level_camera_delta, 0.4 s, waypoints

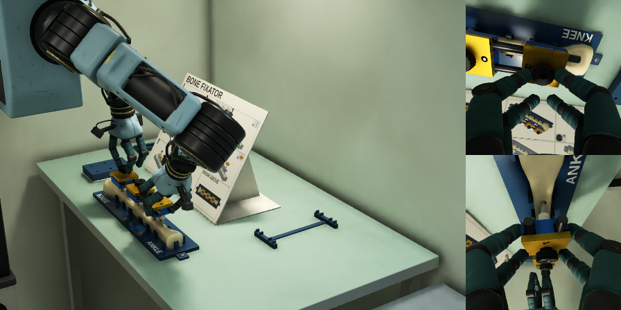R -171 705 1466, -36 80 47, -85 -7 -52, 48, tips 18 -31 131, 19 34 131, -19 28 131, -19 -28 130. L -263 681 1642, 6 100 5, -66 0 75, 22, tips 19 19 131, 19 -19 131, -19 -12 129, -19 12 129. Base. Camera 795, 0 37 93, 100 0 0

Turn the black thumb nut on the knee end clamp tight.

R500501499500500500485t500503500i500493499m500500501r500501500 L498499502500481500514t500507500i500493500m500489501r500511501 B500500500
